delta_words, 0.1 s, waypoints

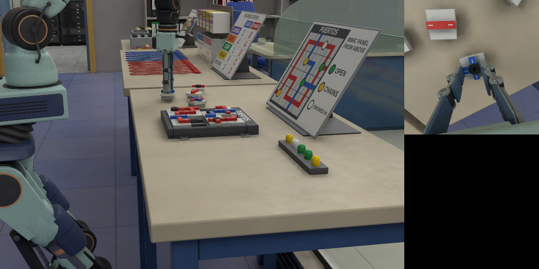R -118 315 1738, -1 100 0, -15 0 -99, 33. Base. Camera 1217, 0 27 96, 100 0 0

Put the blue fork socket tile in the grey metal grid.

R right 2 up 25 near 8 cw 6 close 10 B500500500
